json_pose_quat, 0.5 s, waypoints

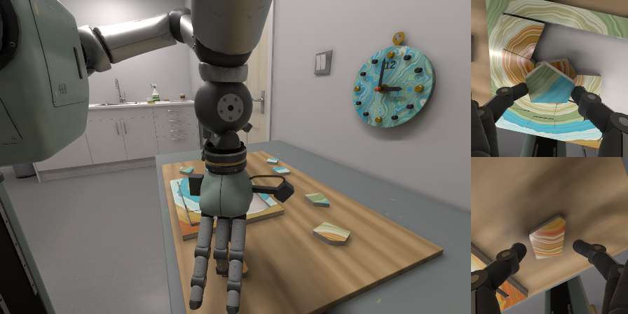R 358 -228 49, 0 -1 -100, -51 -86 1, 54, tips 0 -37 145, 23 101 131, 0 35 146, -23 101 131. L 437 52 79, -2 9 -100, 11 -99 -9, 49, tips 0 35 145, 23 -92 138, 0 -32 147, -23 -91 138. Base. Camera 268 -501 305, 34 89 -31, 93 -36 -2
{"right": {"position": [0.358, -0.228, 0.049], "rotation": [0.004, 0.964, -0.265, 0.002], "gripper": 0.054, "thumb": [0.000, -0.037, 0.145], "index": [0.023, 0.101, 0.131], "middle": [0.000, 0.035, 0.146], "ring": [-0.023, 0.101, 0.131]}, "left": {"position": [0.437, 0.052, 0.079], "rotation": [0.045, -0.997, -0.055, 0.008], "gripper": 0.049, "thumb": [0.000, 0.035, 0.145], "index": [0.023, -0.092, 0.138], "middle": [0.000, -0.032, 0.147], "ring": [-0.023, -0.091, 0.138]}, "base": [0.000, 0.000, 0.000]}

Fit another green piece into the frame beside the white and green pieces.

{"right": {"position": [0.358, -0.229, 0.049], "gripper": 0.055, "index": [0.023, 0.103, 0.129], "ring": [-0.023, 0.103, 0.129]}, "left": {"position": [0.399, -0.048, 0.070], "rotation": [0.071, -0.994, -0.088, 0.009], "gripper": 0.034, "thumb": [0.000, 0.031, 0.144], "middle": [0.000, -0.026, 0.145], "ring": [-0.023, -0.091, 0.137]}}
